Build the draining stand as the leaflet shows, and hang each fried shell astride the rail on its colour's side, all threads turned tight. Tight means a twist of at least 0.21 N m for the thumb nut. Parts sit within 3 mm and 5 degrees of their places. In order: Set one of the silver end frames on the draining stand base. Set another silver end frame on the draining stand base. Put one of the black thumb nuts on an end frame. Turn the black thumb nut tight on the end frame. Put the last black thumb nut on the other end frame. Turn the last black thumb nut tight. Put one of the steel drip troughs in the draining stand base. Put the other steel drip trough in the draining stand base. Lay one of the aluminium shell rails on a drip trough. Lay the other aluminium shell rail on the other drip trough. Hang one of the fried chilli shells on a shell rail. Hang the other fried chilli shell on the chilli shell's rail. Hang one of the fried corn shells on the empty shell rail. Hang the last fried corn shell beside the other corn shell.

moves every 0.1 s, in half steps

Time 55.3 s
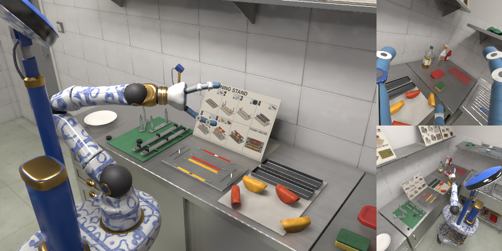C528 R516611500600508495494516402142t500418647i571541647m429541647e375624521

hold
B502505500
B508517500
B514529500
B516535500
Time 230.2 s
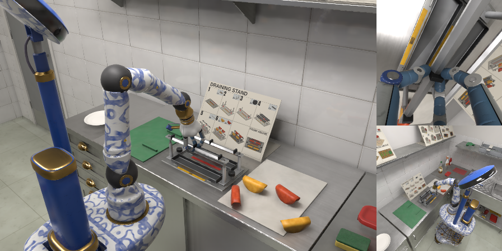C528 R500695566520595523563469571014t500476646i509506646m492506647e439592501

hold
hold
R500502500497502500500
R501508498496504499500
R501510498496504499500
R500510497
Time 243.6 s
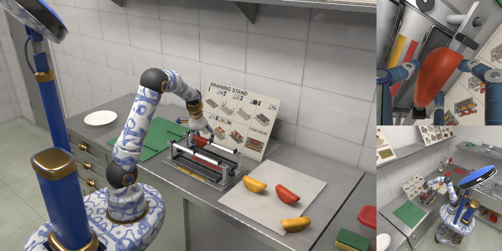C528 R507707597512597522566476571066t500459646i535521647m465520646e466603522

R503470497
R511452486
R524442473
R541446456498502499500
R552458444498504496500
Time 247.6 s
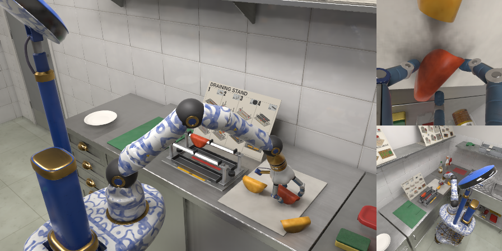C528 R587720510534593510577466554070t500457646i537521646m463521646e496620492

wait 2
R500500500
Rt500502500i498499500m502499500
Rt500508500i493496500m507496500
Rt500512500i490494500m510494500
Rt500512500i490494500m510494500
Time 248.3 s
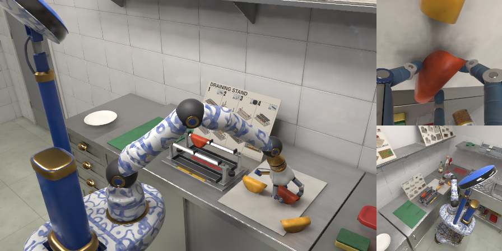C528 R587720510534593510577466554060t500462646i533519647m467519646e496620492

Rt500512500i490494500m510494500
Rt500501499i499499499m501499499
R500498500
R499486502
R496470505
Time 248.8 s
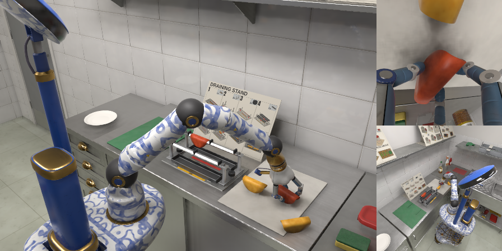C528 R587719510534593510577466554049t500466646i527517646m473517646e496619492

R486452517t500503500i500499500m500499500
R473442530
R461440546499498502500
R451446555499494504500
R444454563498492506500
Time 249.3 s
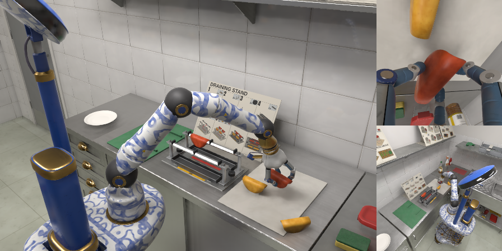C528 R579705519534594510576467556049t500467647i527517646m473517646e487611497

R441460568498490506500
R438464574498490506500
R434468576498490506500e463478517
R433470577497488507500
R433472577497488507500
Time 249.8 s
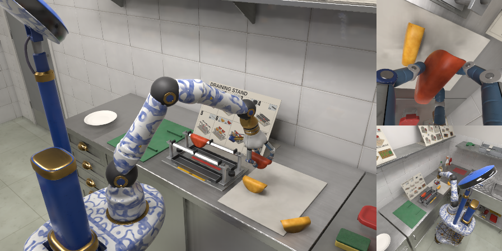C528 R564696537529595511573471562049t500467647i527517646m473517646e476604502

R433472577498490506500
R432472579498490506500
R433472577499488507500
R433476577499488507500
R436484574499490507500
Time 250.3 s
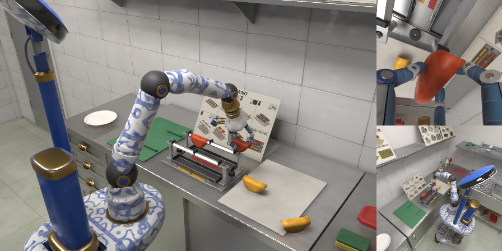C528 R545689559522597511567476571049t500467647i527517646m473517646e468600508

R437490572498490506500
R445506566499492504500
R453520555
R470528535500498503500
R486528514
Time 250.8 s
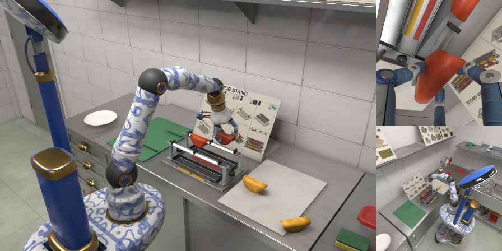C528 R532691575519598511563479574049t500467647i527517646m473517646e466601513

R497518503
R500506500
hold
hold
R498508499502502494500
R497518497502504488500
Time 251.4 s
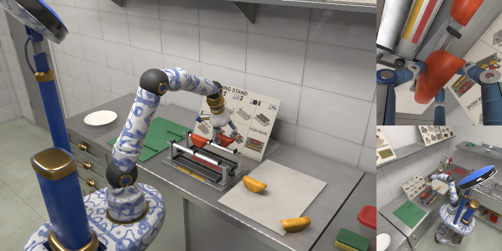C528 R531694575520597512563478574049t500467647i527517646m473517646e466601514

R496530499
R497540500
R500544500501500498500
R500540500
R500528500
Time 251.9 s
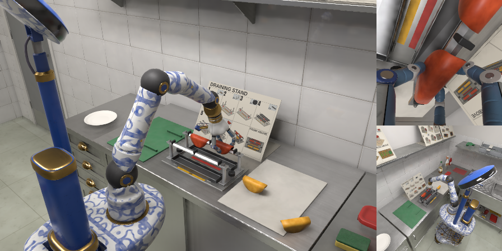C528 R531704575524596512563475573049t500467647i527517646m473517646e468602516

R500520500
R500510500
hold
hold
hold
Rt500501499
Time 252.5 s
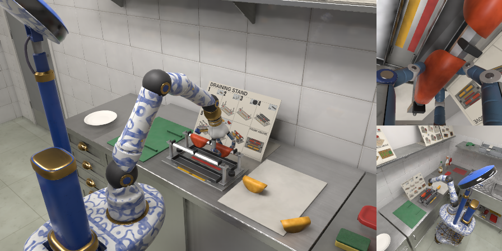C528 R531707575524596512563475573049t500467647i527517646m473517646e469603517

Rt500499500i499500500m501500500
Ri501501500m499501500
Rt500499500i502501500m498501500
Rt500498500i503501500m497501500
Rt500494500i506503500m494503500
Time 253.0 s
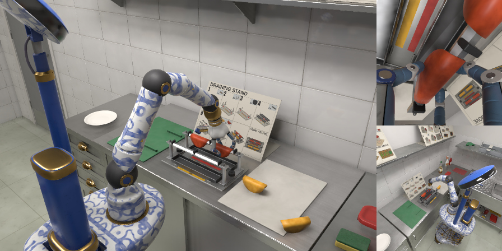C528 R531706575524596512563475573054t500464647i529518646m471518646e469603517

Rt500494500i506503501m493503501
hold
Ri503501500
Ri502500500
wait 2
R501484498t500498500i502501500m498501500
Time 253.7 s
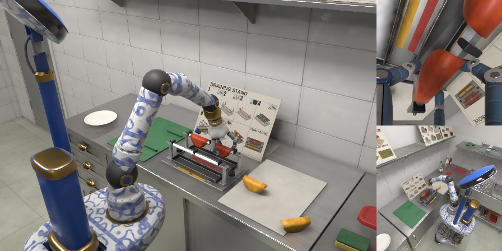C528 R531706575524596512563475573066t500459647i535521647m465521647e469603517

R502468494
R512452479m498501500
R524446460
R539452439501500498500
R547464422504500498500
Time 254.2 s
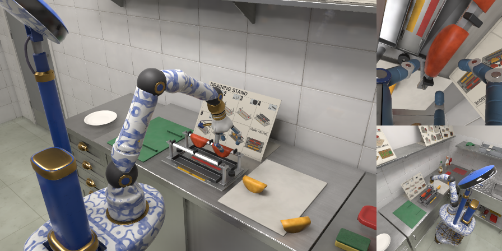C528 R534696569524596513563474573069t500457647i537521647m463522647e465599510

R552480413505500497500
R555490409505500497500
R557498407505498497500
R558504408507498495500
R556516411507500495500e524508460
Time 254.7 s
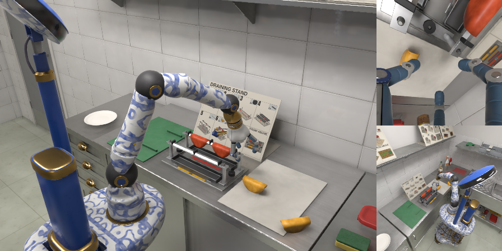C528 R548692546527595518562469572070t500457647i537522647m463522647e466599501

R549528419505500497500
R540544434
R529556451
R517552473
R508538491
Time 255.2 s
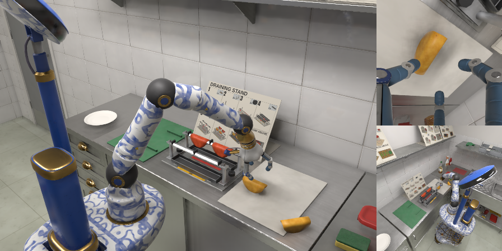C528 R559703529528594521561465571070t500457647i537522647m463522647e475603494

R501520498
hold
hold
hold
R497512500
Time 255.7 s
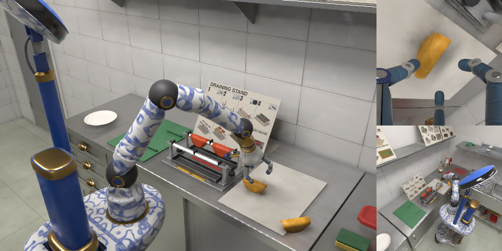C528 R559707528529593521561465571070t500457647i537522647m463522647e476604494

R494528501
R496544502
R499552502
R497548500
R498534499
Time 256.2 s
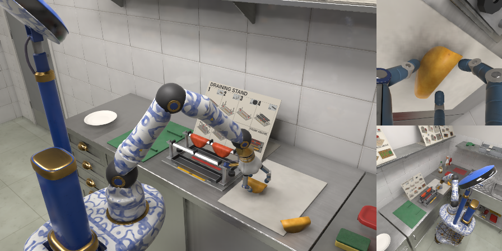C528 R559717528528594521561465571070t500457647i537522647m463522647e481607494

R498516499
R500504500
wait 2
R500500500t500506500i495497500m505497500
Rt500511500i490494500m510494500
Rt500512500i490494500m511493500
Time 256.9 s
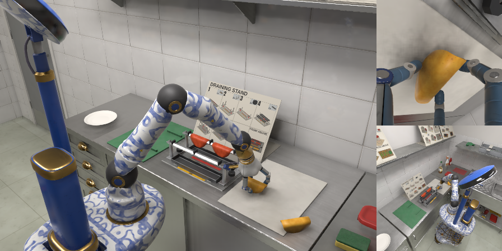C528 R558720528529593521561465571060t500463647i533519647m467519647e482607494

Rt500513500i489494500m511493500
Rt500502499i499499499m501499499
Ri500499499m500499499
R500492500
R500478500t500502499
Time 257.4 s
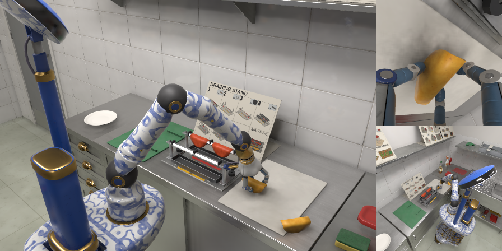C528 R558719528529594521561465571049t500466647i527517646m473517647e482607494

R500458500
R500438500
R493426505
R484422510
R471426520
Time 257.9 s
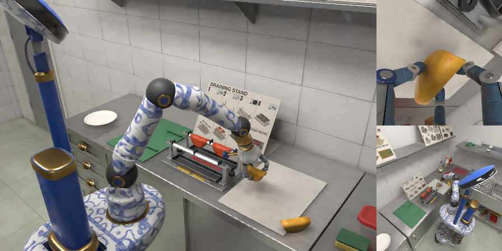C528 R557705529529593521561465571049t500466647i527517646m473517647e473602495

R455434531
R441446542499500504500
R430460549498500506500
R423470554496500505500
R418480557496500505500
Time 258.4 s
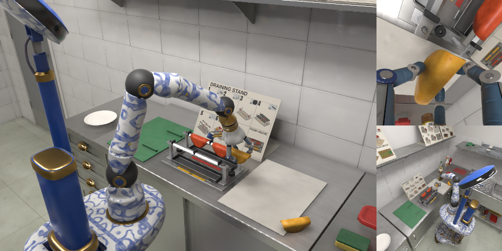C528 R541690540527594519562467572049t500466647i527517646m473517647e457595499

R414486559497498507500
R411492560497498507500
R413494561495500506500
R413496561495500506500
R412496562497500507500
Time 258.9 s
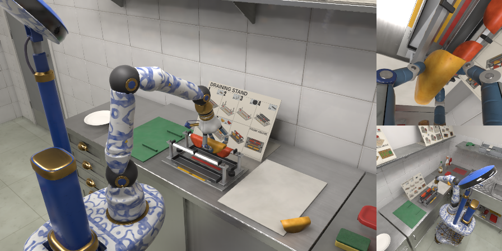C528 R518687556523596516563473573049t500466647i527517646m473517647e445593501

R411496560498498506500
R415500558498498506500
R418504557498500506500
R423510554498500506500
R431518547498500506500
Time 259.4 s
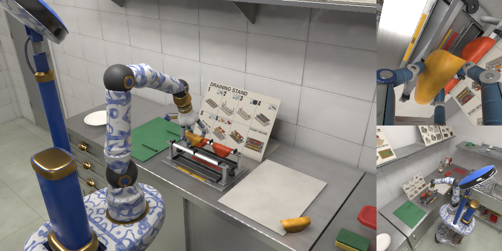C528 R498688570519597513564477574049t500466647i527517646m473517647e441593503

R446524536
R468526523
R487520510
hold
R498502499
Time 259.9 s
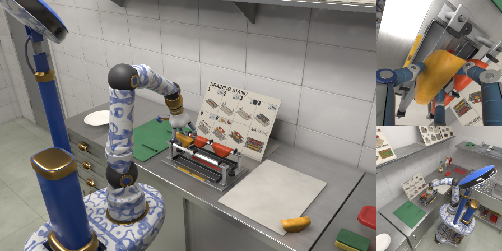C528 R488693577517598512564479574049t500466647i527517646m473517647e444593506

hold
R500500500
R500504500500500497500
R500512500502500491500
R497522500503500490500
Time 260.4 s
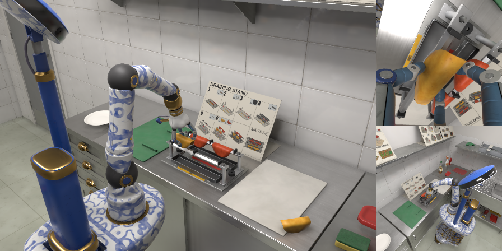C528 R488694577519597512564478574049t500466647i527517646m473517647e443593506

R497534500503502493500
R498542499
R501544498
R500534500
R500526500
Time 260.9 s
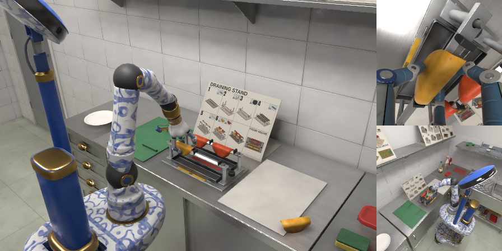C528 R488704577523596514563474573049t500466647i527517646m473517647e448594509

R500514500
hold
R500500500
hold
hold
Rt500501500i501499500m499499500
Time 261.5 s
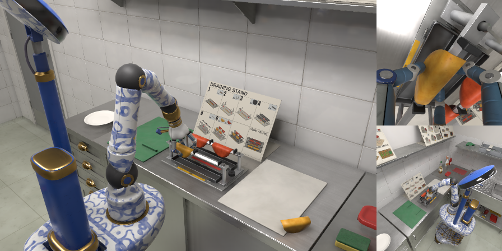C528 R488706577523596514563474573049t500466647i527517646m473517647e449595510

Rt500498500i504501500m496501500
Rt500494500i507503500m493503500
Rt500493500i507503500m492504500
Rt500495500m495503500
hold
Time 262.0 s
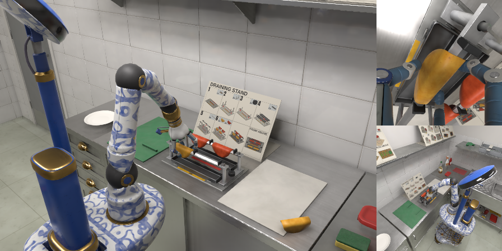C528 R488706577523596514563474573064t500460647i534520646m466520647e449595510

hold
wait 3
R501484498t500498500i502501500m498501500
R504466495
R515450481
R530442465500502500500
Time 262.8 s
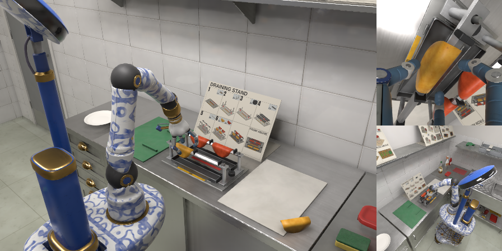C528 R489700576523596514563474573069t500457647i536521646m464521647e444593506

R547450448502518504500
R558466434505534507500
R567482426505544507500
R572492419505548507500
R575502419505550507500
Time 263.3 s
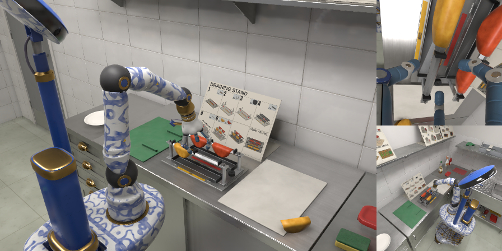C528 R502692560522597512581475554069t500457647i537521646m463522647e439592501

R576508418506552505500
R576512415506554505500
R574512414506554505500
R576512415506556505500
R575512416507558503500
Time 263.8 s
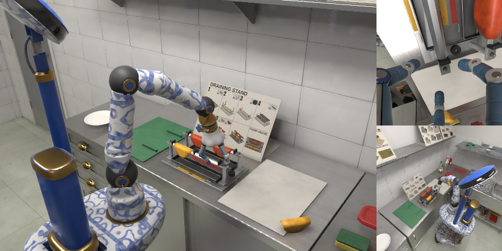C528 R524695536521597508598479503069t500457647i537521646m463522647e447593500

R576512415507560503500e551508487
R576512415507562503500e557512484
R577512413507562503500
R575512416506560502500
R575512416504560501500
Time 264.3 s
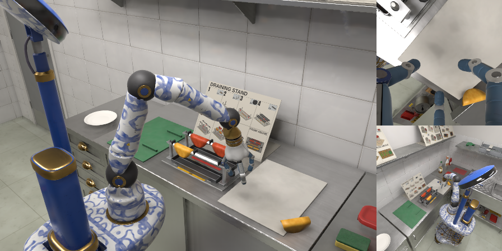C528 R542698515520598504587484454069t500457647i537521646m463522647e462597496

R576512418506558499500
R578512416506558499500
R578512416506556499500
R575514416506552499500
R573514418504550498500
